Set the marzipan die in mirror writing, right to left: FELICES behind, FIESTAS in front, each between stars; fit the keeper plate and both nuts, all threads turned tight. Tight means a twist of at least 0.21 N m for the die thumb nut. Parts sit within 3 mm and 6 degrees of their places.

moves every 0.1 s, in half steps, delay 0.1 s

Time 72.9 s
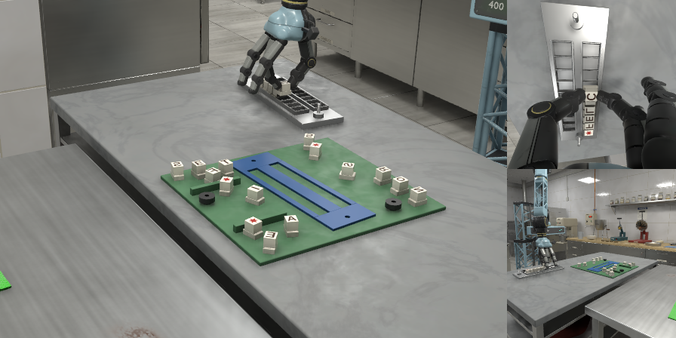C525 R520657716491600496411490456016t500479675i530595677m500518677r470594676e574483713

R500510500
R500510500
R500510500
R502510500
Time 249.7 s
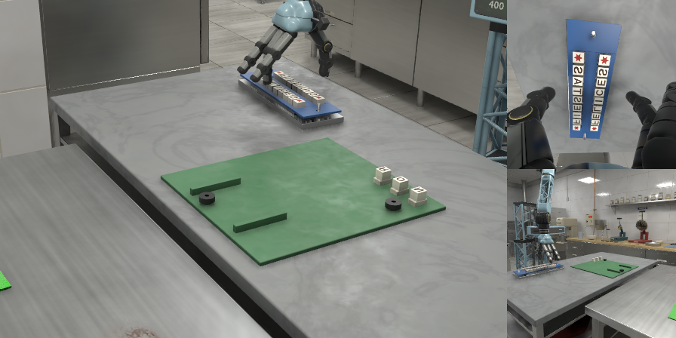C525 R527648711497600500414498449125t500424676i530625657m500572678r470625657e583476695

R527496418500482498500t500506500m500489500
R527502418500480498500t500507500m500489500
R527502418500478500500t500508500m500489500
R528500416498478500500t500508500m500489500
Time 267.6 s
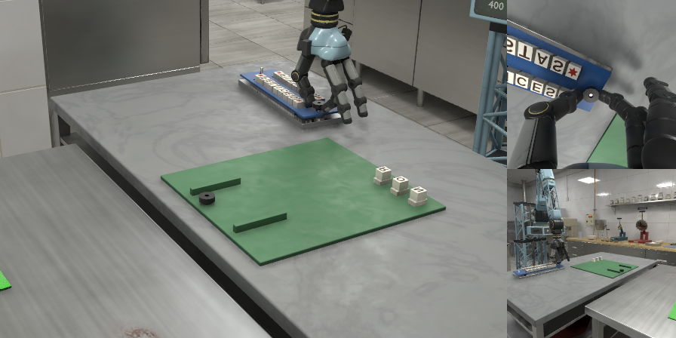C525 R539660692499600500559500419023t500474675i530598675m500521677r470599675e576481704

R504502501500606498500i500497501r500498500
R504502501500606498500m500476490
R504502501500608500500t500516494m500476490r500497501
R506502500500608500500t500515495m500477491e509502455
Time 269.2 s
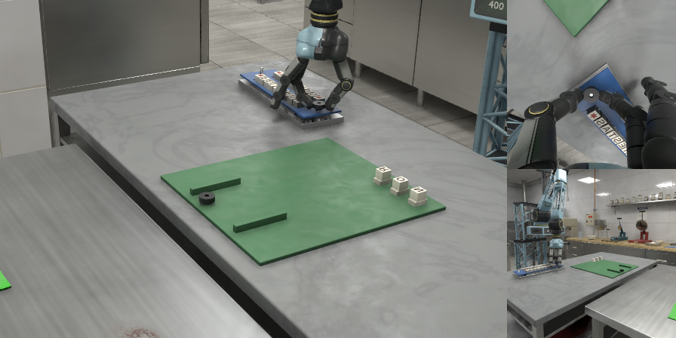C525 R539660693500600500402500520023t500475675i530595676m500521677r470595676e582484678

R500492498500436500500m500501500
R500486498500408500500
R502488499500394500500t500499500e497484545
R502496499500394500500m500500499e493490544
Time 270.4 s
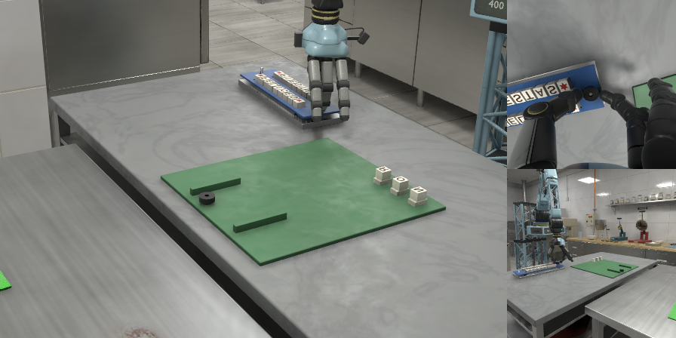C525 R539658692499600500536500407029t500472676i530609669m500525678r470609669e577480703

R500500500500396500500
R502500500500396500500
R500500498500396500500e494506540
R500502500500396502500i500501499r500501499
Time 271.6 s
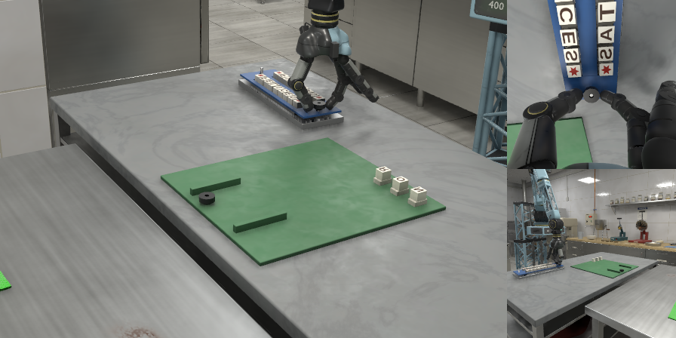C525 R539660692500600500593500536030t500472676i530620661m500526678r470620661e573484721

R502500499500508500500t500509497i500502498m500486495r500502498
R502500499500546500500t500519493i500499501m500472489r500499501
R500500498498588500500t500525490i500495504m500464483r500495504
R500500498498608500500t500523491i500493505m500468485r500493505
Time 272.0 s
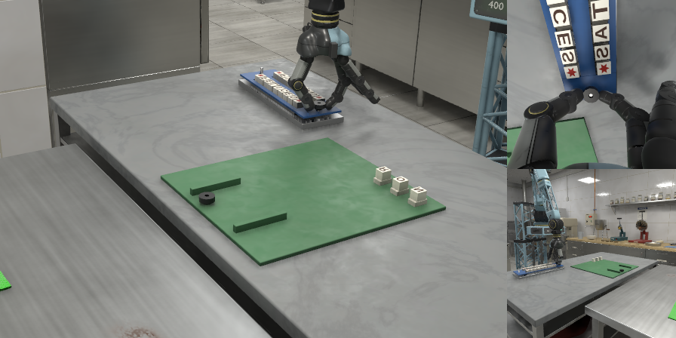C525 R539660692499600500599501513022t500475675i530619662m500521676r470619662e574483717

R500500500500610498500i500492506m500469486r500492506
R502500500500608498500t500521492i500492506m500471487r500492506e507494446
R502500500500608498500t500520493i500492505m500472488r500492505
R502500500500610498500t500519493i500495503m500474489r500495503
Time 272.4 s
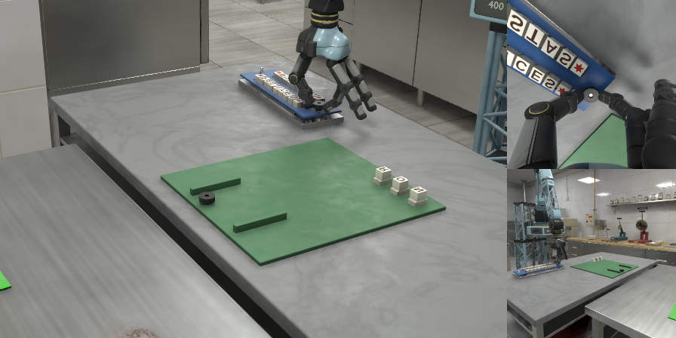C525 R539660692499600499577500436021t500476675i530610669m500520676r470610669e575481706

R504500501500610498500t500518493i500498501m500475489r500499501
R504502501500608500500t500517494i500496502m500476490r500496502
R504502501498608500500m500477490r500496502
R504502501499610498500i500495502m500477491r500498501
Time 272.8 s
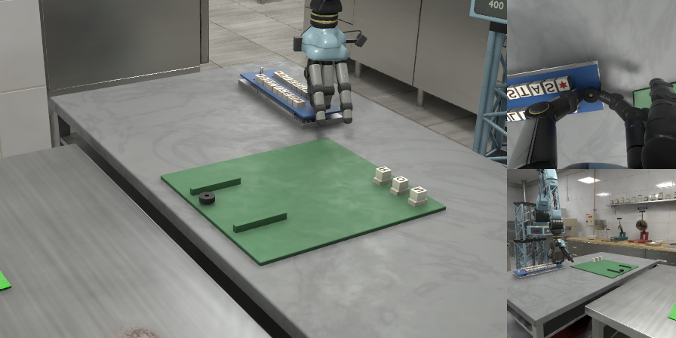C525 R538660692499600500505500400022t500476675i530605672m500520677r470605672e577481698

R504502501499610498500t500516495i500496502m500478491r500497501
R504502501499608498500t500515495i500496502r500496502e510504453
R504502501498608500500t500514495i500495502m500479491r500496502
R504502499500610500500m500479492r500496502
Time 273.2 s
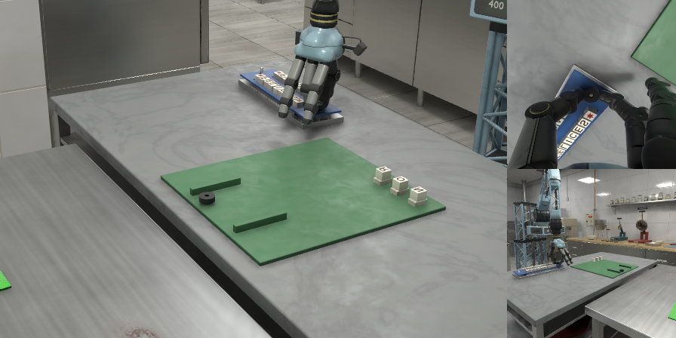C525 R538660693500600499430499428022t500476675i530599674m500521677r470600674e579482688

R504502499500610500500t500513496i500496501m500480492
R504502499498608500500t500512496i500498501m500480492
R502502500498602500500m500481492r500498501
R502502500500564500500t500511496m500481493
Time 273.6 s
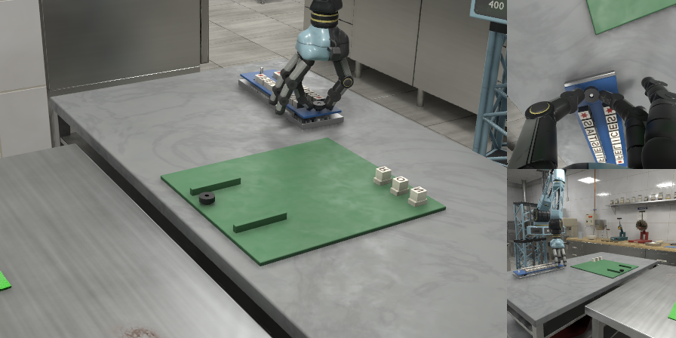C525 R539660693499600499400499502022t500476675i530595676m500522677r470597675e582484678

R500502498500522500500
R500502500
hold
R500502500500496500500t500509497m500486495
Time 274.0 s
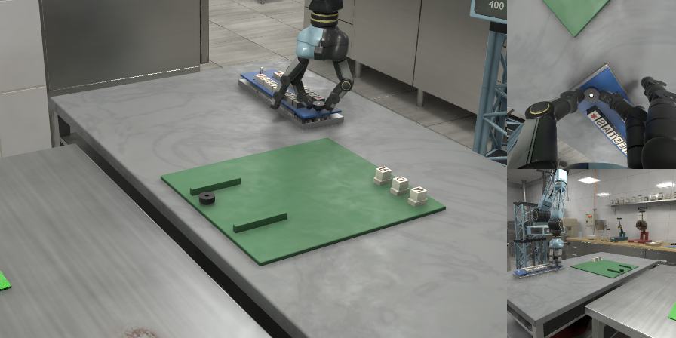C525 R539660693500600499402500521022t500476675i530595676m500521677r470596676e582484677

R500500500500486500500t500503499m500495498
R500498500500468500500t500499500m500501500
R500492498500436500500
R500486498500408502500t500499500
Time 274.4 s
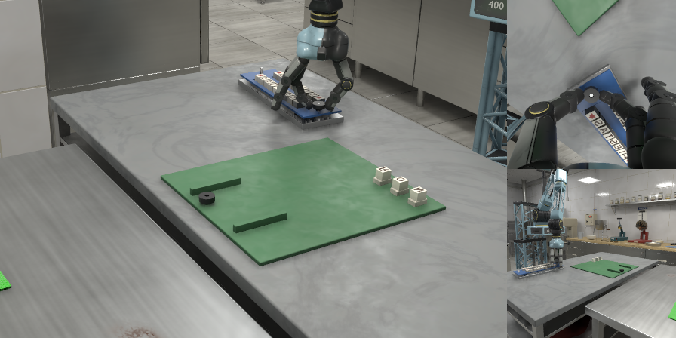C525 R539659693500600500400500504025t500475675i530594676m500523678r470596676e581483680

R500488498500396502500t500499500m500501500
R500496500500392500500
R500500498502394500500
R500500498500394500500
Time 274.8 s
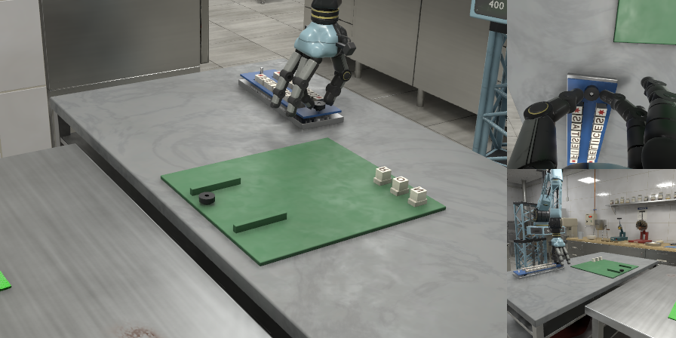C525 R539658693500600500426500432027t500474675i530594676m500525678r470596676e580480690

R502500499500394500500t500499500i500513494m500501500r500512493
R500500500500396502500e493498537
R500500498500396502500r500510494
R502500499500394500500i500505496r500506496
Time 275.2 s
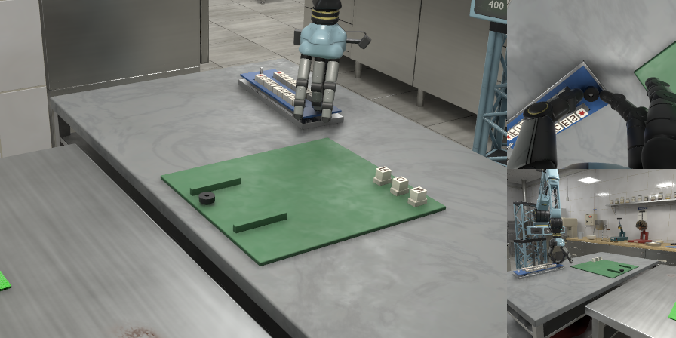C525 R539658692499600500497500400029t500473675i530606672m500525678r470606671e579480699

R500500500500394500500
R498500500500396500500
R500500498500396500500r500501500
R502500499500396502500
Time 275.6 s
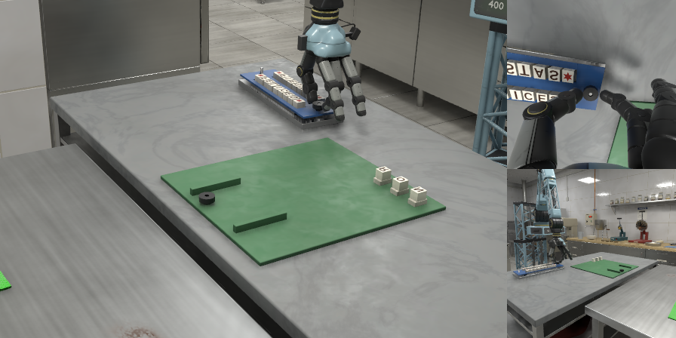C525 R539658692500600500570500429030t500472675i530608669m500525678r470610668e577480708

R500500500500394502500
R500502498500394500500e490508539
R500508498500396500500
R500514500500404502500i500507495r500506495
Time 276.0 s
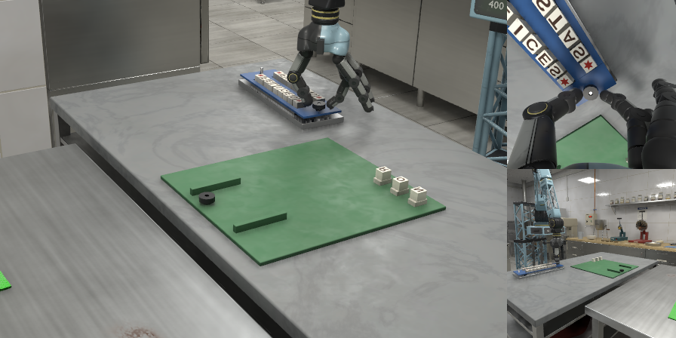C525 R539658692500600500600500501030t500472675i530609668m500525678r470610668e574482717

R500510502500440502500i500509494r500508494
R500502500500478500500
Rt500499500
Rm500501500
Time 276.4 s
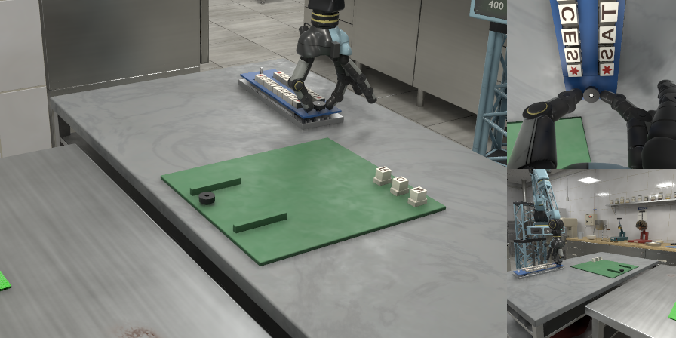C525 R539660692500600500592500538029t500472675i530617663m500525678r470617663e573484721

Rt500501501i500507494m500500501r500507494
Rt500504501m500496501
R500500498
Rt500509497i500500501m500486495r500499501
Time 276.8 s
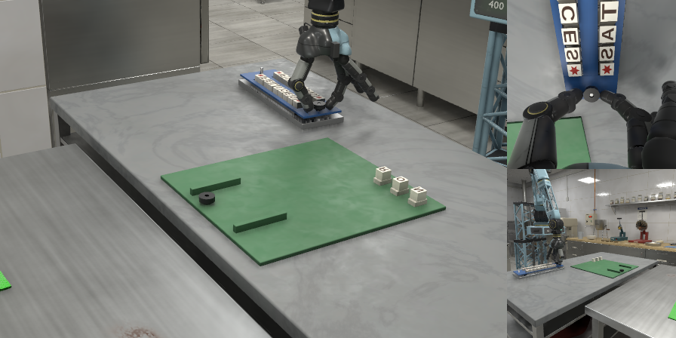C525 R539660692500600500593500538028t500473676i530623658m500524678r470623658e573483721

R500502498500508500500t500517493i500494505m500473489r500493506
R500502500500548500500t500518493i500493506m500473488
R500502500500588500500t500513496i500492506m500480493r500492506
R502502500500606500500t500507498i500492506m500489497r500492506
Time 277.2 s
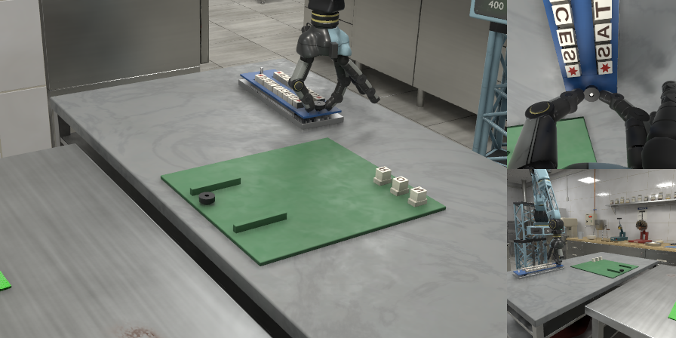C525 R539660692499600500599501515022t500476675i530618662m500522677r470618663e574483716

R501502502499612498500i500492506m500490497r500492506
R501502502499612498500i500492505m500489496r500492505
R503502503500612498500t500509497i500492505m500487495r500492505
R504502501500612498500t500510497i500492505r500492505
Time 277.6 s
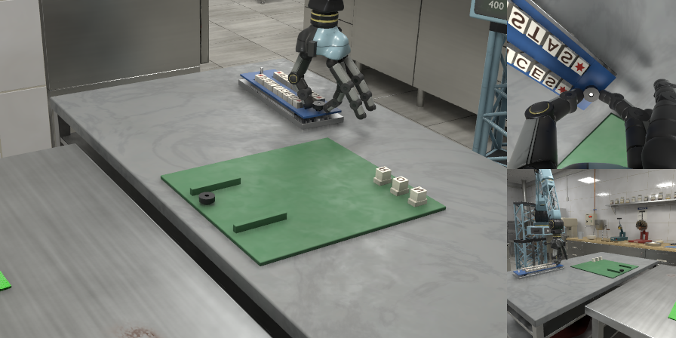C525 R538660692499600499578500437024t500475676i530609669m500522678r470608669e576481707

R504502501500610498500i500492505m500486495r500492505
R506502501499610498500t500511497i500492505m500486495r500493504e507502454
R506504501499612498500t500512496i500494503m500485494r500496502
R506504501499612498500i500497501
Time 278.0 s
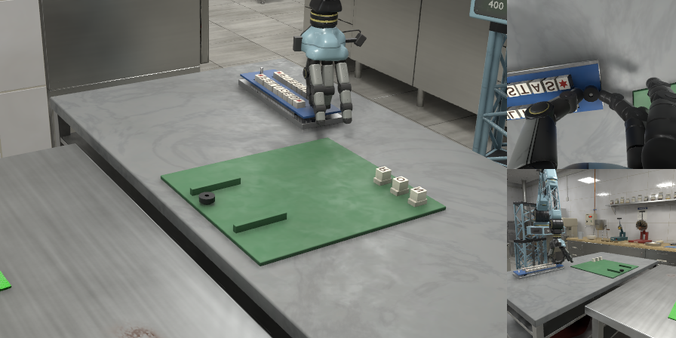C525 R538660692499600500506500400024t500475676i530600675m500522678r470600675e577481697

R506504500499610498500r500498500
R506504500498610500500i500498500m500484494
R507504498498612500500t500512496i500497501m500482493r500497501
R507504498499612498500m500481493r500497501
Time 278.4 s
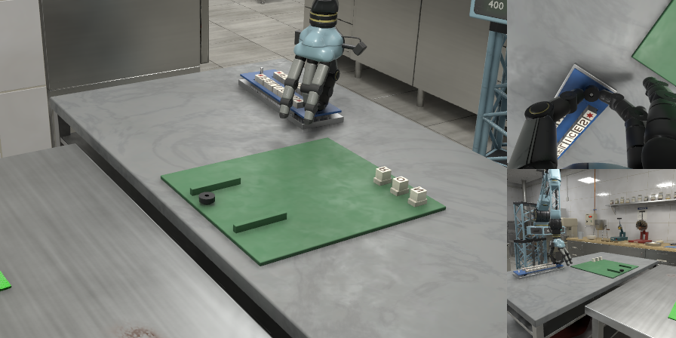C525 R538660693499600500431499428023t500476675i530596675m500522678r470597675e579482689

R505504497499610498500t500512496
R505504497500610500500t500512496m500480492
R502504499500604500500e511512447
R501504496500566500500
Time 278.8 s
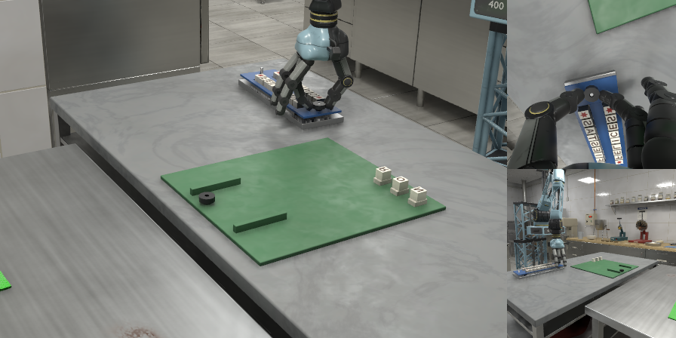C525 R539660693500600500400500501023t500476675i530595676m500522678r470594676e582484678

R501502496500524502500
hold
hold
R499502496500486500500t500510497m500484494
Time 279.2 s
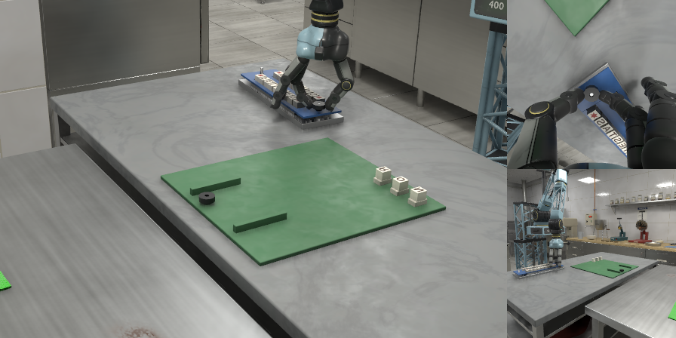C525 R539660693500600500402500521023t500476675i530595676m500522678r470594676e582484676

R499500496500468500500t500503499m500495498
R500494498500436500500t500499500m500499500
R501488496500406502500m500501500
R501488496500394502500t500499500
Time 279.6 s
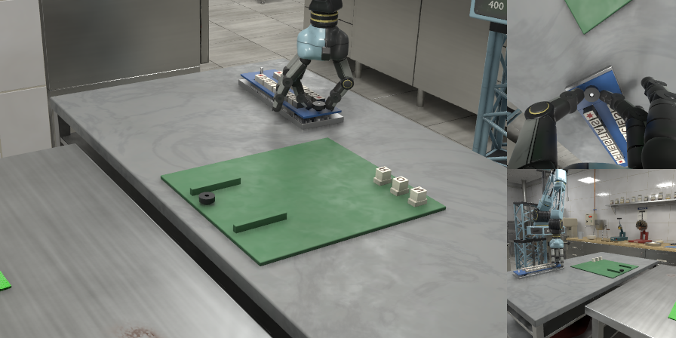C525 R539659693500600500401500487026t500475675i530595676m500524678r470594676e581482682

R500494498500392500500t500499500e493490544
R500500498500392500500m500500499
R500500498500392500500
R500500498500394500500
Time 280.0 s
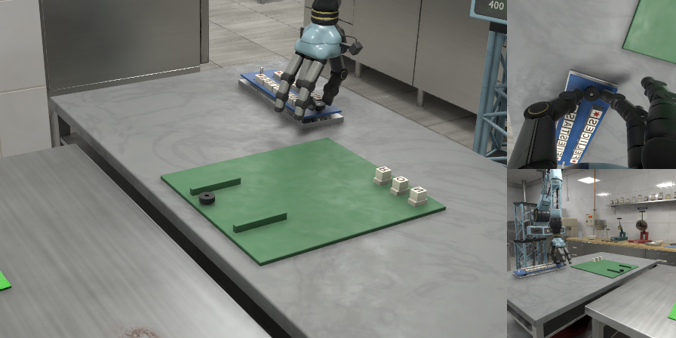C525 R539658692500600500442500419028t500474675i530595676m500524678r470594676e580480692

R500500498500394500500
R500500498500394500500t500499500i500512494m500502501r500513494
R500500500500394502500i500514493r500513493e493500537
R499500498500394502500r500512494
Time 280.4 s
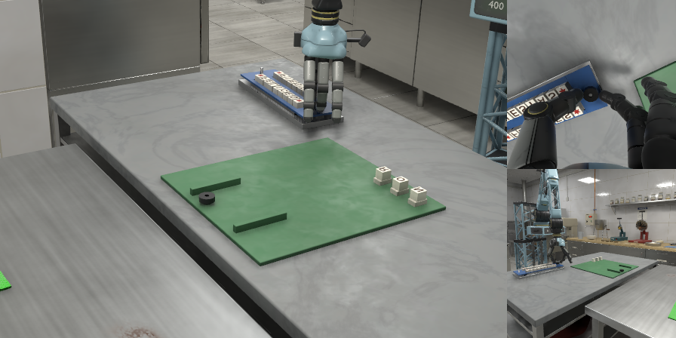C525 R539658692500600500519500402029t500473675i530600674m500525678r470600674e578480701

R500500498500394500500i500508495r500508495
R500500500500394500500i500506496r500507496
R500500500500394500500
R500500498500394500500
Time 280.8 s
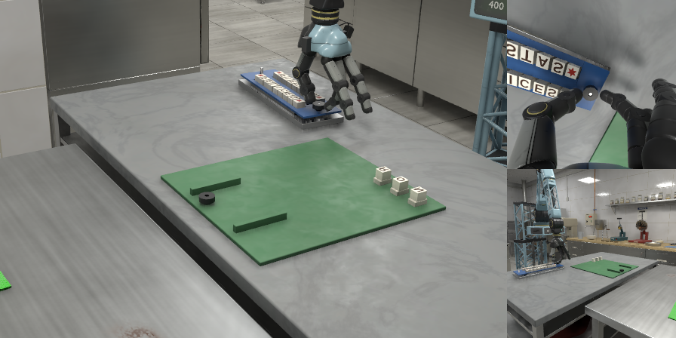C525 R539658692500600500584500446030t500472675i530611667m500526678r470611667e576481710

R500502498500396502500i500503498r500503498e490506541
R500508500500396502500i500507495r500507495
R500512498500402500500i500507495r500506495
R500508500500438500500t500499500i500507494r500506495
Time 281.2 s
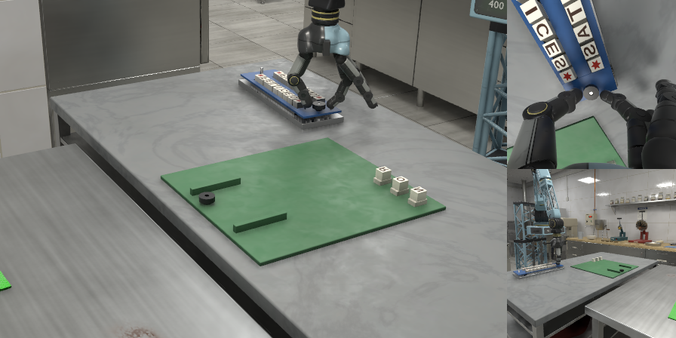C525 R539659692500600500597500523030t500472675i530616664m500526678r470617663e573483720

R500502500i500506495r500505496
hold
hold
Rt500501500i500502498m500499500r500502498
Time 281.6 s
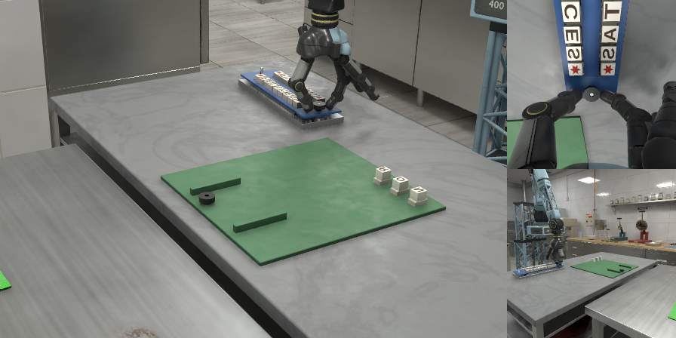C525 R539660692500600500592500540031t500471675i530623658m500526678r470623658e573484721

Rt500504500i500501499m500496500
R501502502500500500500
Rt500501500m500500501
Rt500506498i500498502m500490497r500498502
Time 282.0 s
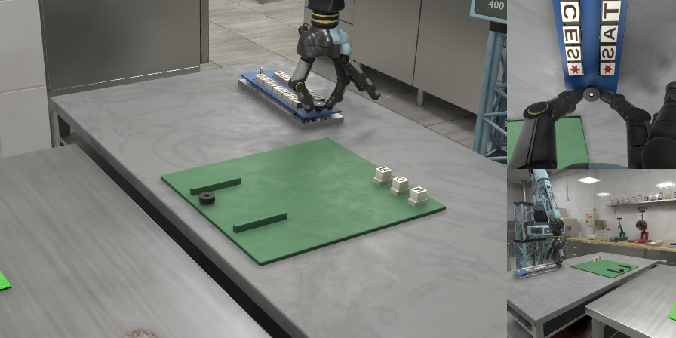C525 R539660692500600500592500540026t500474676i530624657m500523678r470625657e573484721

Rt500514495i500493506m500478491r500493506
R500502500500508500500t500521492m500468485
R500500500500546500500t500519493i500492506m500472487r500492506
R500500500500588500500t500516494i500492506m500475490r500492506
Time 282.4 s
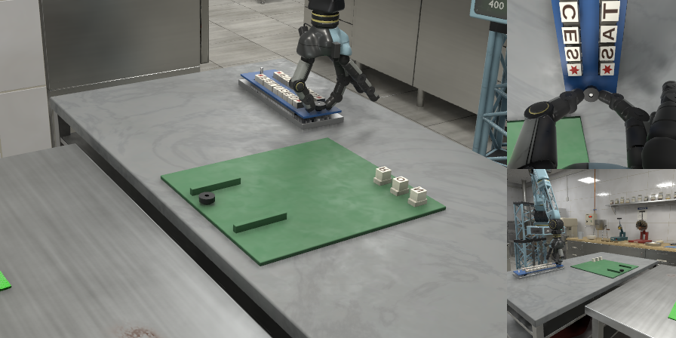C525 R539660692500600500594500534022t500476675i530619662m500521677r470619662e573483719

R500500500500608500500t500515495i500492506m500477491r500492506
R501500502500612498500i500492505r500492505
R501500502499612498500t500513496i500492505m500480492r500492505e510496451
R502500500500612498500i500492505m500481493r500492505
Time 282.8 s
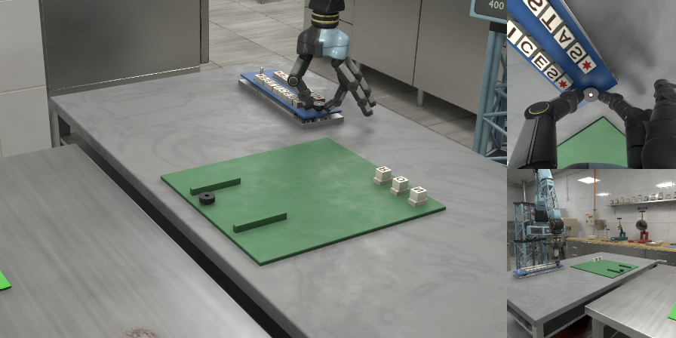C525 R539660692499600500590500456022t500475675i530609669m500520677r470609669e575482709

R504502501500610498500i500492505r500492505
R503502503500610498500t500513496i500492505r500492504
R505502503499612498500i500494503m500482493
R506502501499612498500t500511496m500482493r500496502
